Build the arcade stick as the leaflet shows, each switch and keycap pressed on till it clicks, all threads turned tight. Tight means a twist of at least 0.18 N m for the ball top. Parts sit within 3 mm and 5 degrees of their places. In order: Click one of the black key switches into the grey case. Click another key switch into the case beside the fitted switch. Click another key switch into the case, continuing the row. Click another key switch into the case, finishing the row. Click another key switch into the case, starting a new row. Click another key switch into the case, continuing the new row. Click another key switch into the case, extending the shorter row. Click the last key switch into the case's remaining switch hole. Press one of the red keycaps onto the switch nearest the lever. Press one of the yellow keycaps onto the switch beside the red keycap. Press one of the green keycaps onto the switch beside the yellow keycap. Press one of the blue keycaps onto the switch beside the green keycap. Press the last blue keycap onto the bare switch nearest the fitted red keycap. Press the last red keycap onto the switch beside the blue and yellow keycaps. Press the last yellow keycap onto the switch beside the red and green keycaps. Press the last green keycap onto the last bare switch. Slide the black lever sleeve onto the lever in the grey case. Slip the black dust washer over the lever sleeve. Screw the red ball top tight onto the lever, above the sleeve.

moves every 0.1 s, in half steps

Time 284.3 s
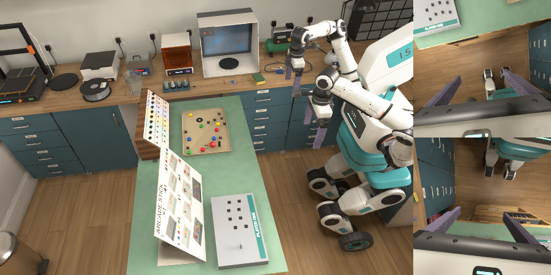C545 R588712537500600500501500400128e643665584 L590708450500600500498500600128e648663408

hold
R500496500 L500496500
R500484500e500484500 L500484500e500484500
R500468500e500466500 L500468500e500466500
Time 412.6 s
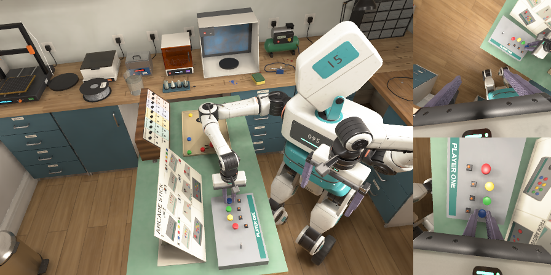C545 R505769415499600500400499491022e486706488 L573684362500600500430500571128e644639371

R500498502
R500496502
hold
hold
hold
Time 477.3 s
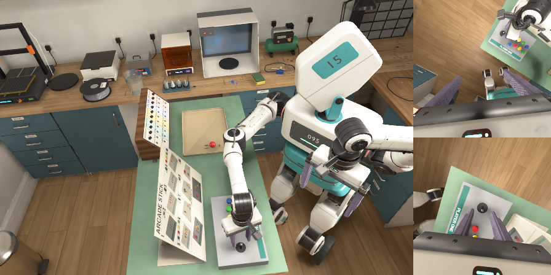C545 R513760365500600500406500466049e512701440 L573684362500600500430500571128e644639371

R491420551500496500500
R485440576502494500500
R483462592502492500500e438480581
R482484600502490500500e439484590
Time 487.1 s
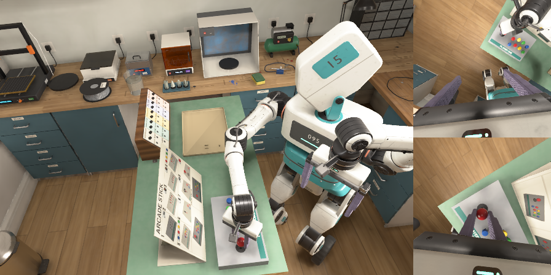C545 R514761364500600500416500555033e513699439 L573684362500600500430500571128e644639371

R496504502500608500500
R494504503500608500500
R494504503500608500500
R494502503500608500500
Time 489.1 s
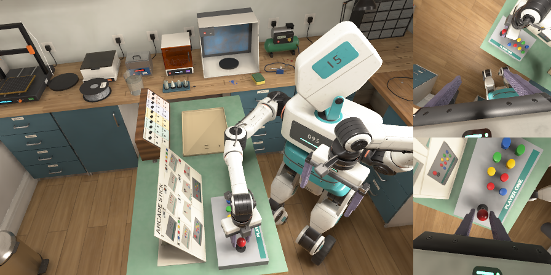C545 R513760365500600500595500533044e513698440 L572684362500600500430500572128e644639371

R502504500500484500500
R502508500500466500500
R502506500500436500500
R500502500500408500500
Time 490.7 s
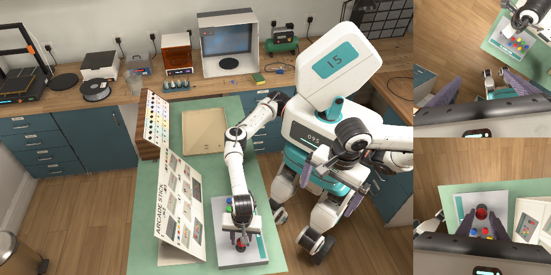C545 R513761365500600500400500503044e513699440 L573684362500600500430500571128e644639371

R500500500500396500500
R500500500500396500500
R500500500500396500500
R500500500500394500500
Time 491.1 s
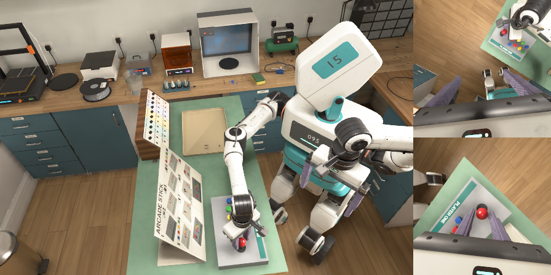C545 R513761365500600500428500431044e513699440 L573684362500600500430500571128e644639371

R500500500500394500500
R500500500502396500500
R500500500502396502500
R500500500500394500500
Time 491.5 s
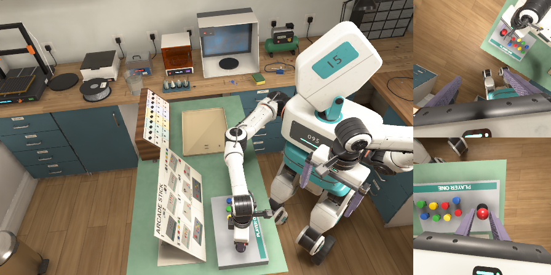C545 R513761365500600500500500400044e513699439 L573684362500600500430500571128e644639371

R500500500500394500500
R500500500500396500500
R502500500500396500500
R500500500500396500500
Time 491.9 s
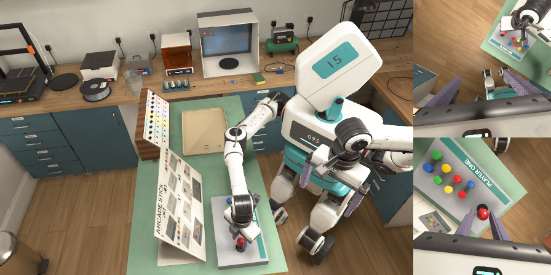C545 R513761365500600500572500430044e513699440 L573684362500600500430500571128e644639371

R500500500500394500500
R500500500500402502500
R500500500500440502500
R498500500500480500500
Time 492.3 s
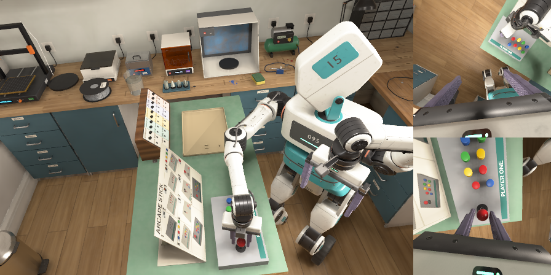C545 R513761365500600500598500480044e513699440 L573684362500600500430500571128e644639371

hold
R500500500500500500460
R500500500500500500460
R500500500500500500460
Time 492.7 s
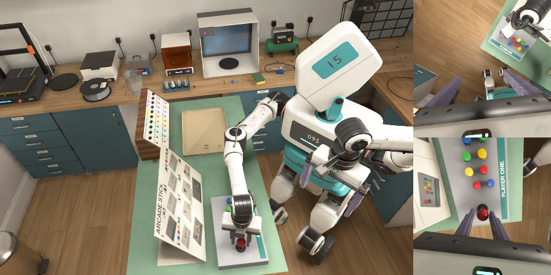C545 R513761365500600500598500481043e513699440 L573684362500600500430500571128e644639371

hold
R496500500500502502466
hold
R496500500500508502500
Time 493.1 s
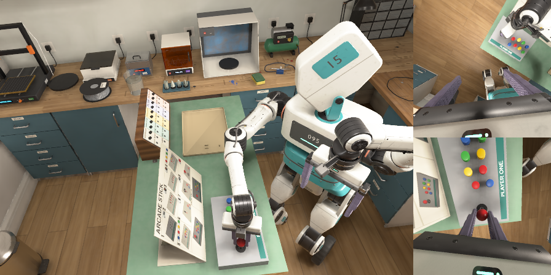C545 R514761365500600500598499480033e513699440 L573684362500600500430500571128e644639371

R496500500500546500500
R496500500500586500500
R496500500500606502500
R496500500500610500500
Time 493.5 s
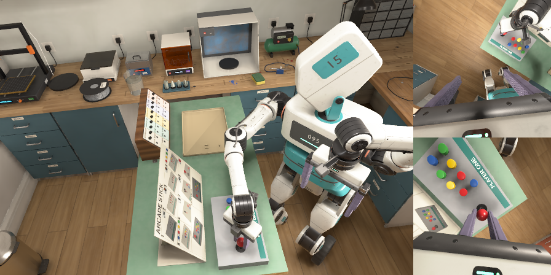C545 R514761364500600500567500426033e513699440 L573684362500600500430500571128e644639371

R496500500500610500500
R496500502500610500500
R494500503500610500500
R494500503500610500500
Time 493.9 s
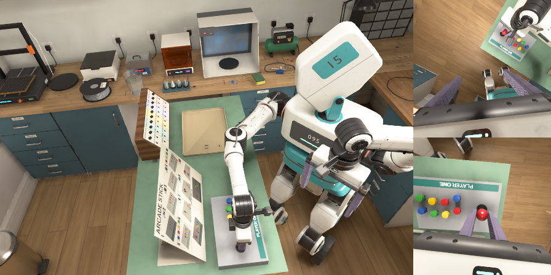C545 R514761364500600500491500400033e513699440 L573685362500600500430500571128e644639371

R494500503500610500500
R494500503500610500500
R494500505500610500500
R494500505500610500500
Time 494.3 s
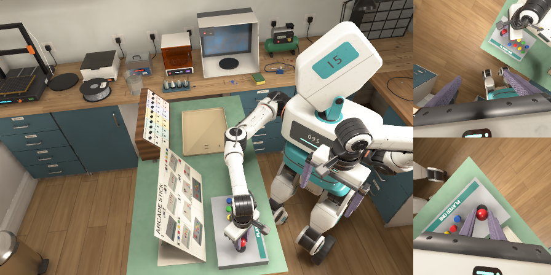C545 R514761364501600499421500439033e513699440 L573685362500600500430500571128e644639371

R496500504502610500500
R496500504502610500500
R497500506502610500500
R497500506502610500500
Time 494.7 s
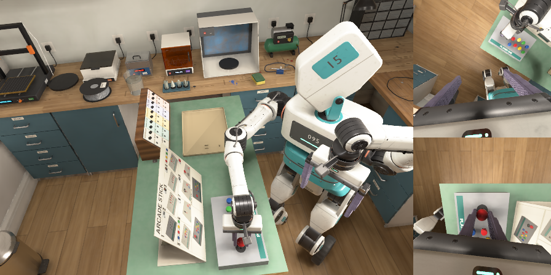C545 R513761364500600499401500516033e513699440 L573685362500600500430500571128e644639371

R497500506502610500500
R499500506502610498500
R499500506502610498500
R498500504500608498500
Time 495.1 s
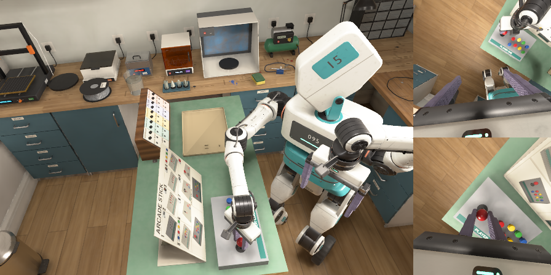C545 R513761364500600500445500584033e513699439 L573685362500600500430500571128e644639371

R498500504500608498500
R500500504500610498500
R500500504500610498500
R500498504500610500500
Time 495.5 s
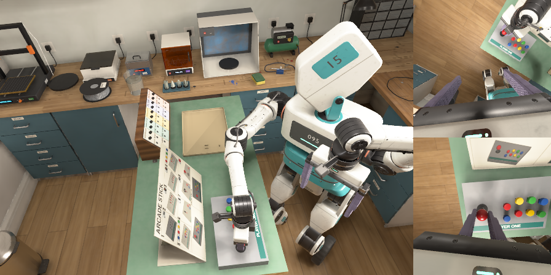C545 R513761364500600500524500597033e513698439 L573685362500600500430500571128e644639371

R500498502500610500500
R500498502498608500500
R498498502498608500500
R498498502500602500500
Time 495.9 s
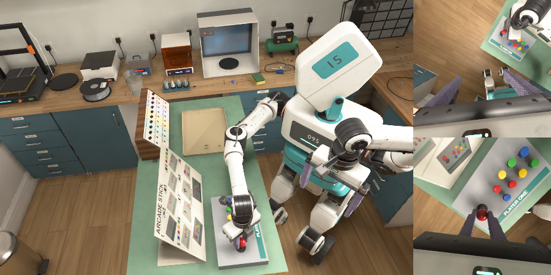C545 R513761365500600500587500549033e513698440 L573685362500600500430500571128e644639371

R498498500500564500500
hold
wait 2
R498498500500500500511
hold
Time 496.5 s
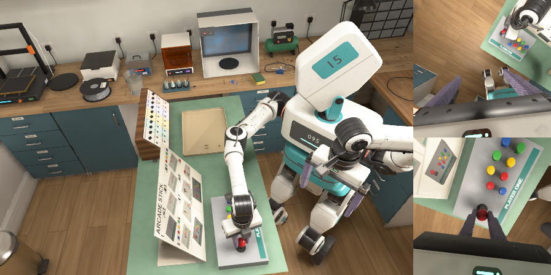C545 R513761365500600500595500532033e513698440 L573684362500600500430500571128e644639371

hold
hold
hold
hold
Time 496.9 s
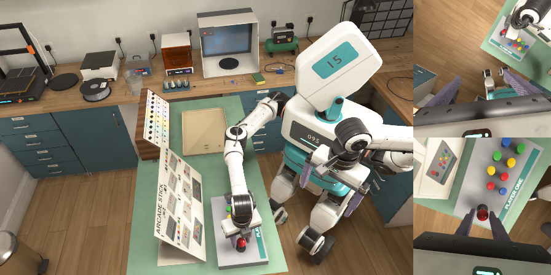C545 R513761365500600500595500532044e513698440 L573684362500600500430500571128e644639371

R502502500500492500500
R500502500500476500500
R500502500500450500500
R500500500500420500500
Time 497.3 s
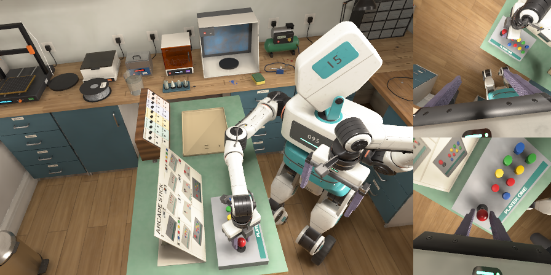C545 R513761365500600500582500557044e513698440 L573684362500600500430500571128e644639371

R500500500500402502500
R500500500500396502500
R500500500500396500500
R500500500500396500500
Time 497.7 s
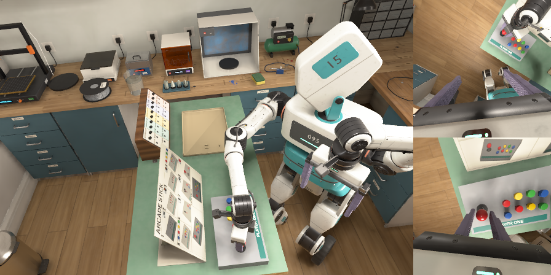C545 R513761365500600500517500598044e513698440 L573684362500600500430500571128e644639371

R500500500500394500500
R500500500500394500500
R500500500500396500500
R500500500500396500500
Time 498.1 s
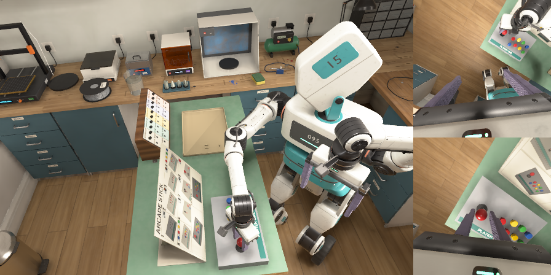C545 R513761365500600500441500581044e513699440 L573684362500600500430500571128e644639371

R500500500500394500500
R500500500500394500500
R500500500500396500500
R500500500500396500500
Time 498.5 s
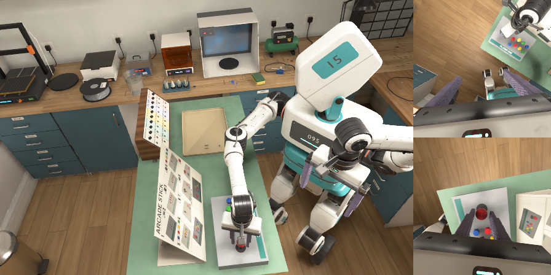C545 R513761365500600500401500514044e513699440 L573684362500600500430500571128e644639371

R500500500500394500500
R500500500500394500500
R500500500500396500500
R500500500500396500500
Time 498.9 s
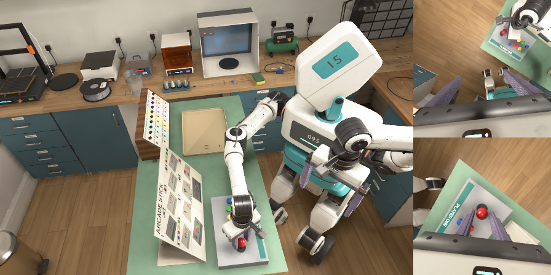C545 R513761365500600500421500438044e513699440 L573684362500600500430500571128e644639371

R500500500500394500500
R500500500500394500500
R500500500500396500500
R500500500500396500500
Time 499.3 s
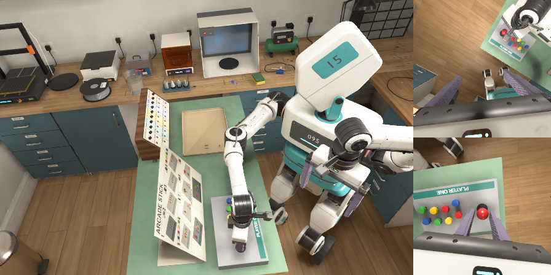C545 R513761365500600500490500401044e513699440 L573684362500600500430500571128e644639371

R500500500500396500500
R500500500500394500500
R500500500500394500500
R500500500500396502500
